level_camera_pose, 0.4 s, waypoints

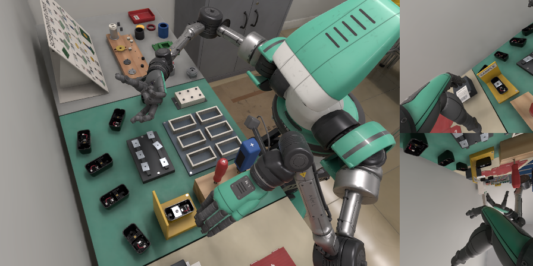R -126 520 481, -58 -51 -64, 44 47 -77, 96, tips 15 -12 123, 24 105 124, 6 106 125, -10 40 66, -21 39 60. L 116 581 225, 0 100 -1, 89 0 45, 96, tips 15 12 123, 21 -106 124, 4 -106 125, -13 -107 122, -28 -104 102. Base. Camera 1584, 9 80 59, 99 -11 0
R469630370442449436544547423096t500500500i500500500m500500500r500500500l500500500 L529645306500600499589500545096t500500500i500500500m500500500r500500500l500500500 B500500500

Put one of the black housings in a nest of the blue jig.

R447651383407521470528490405096i499500500l500499500
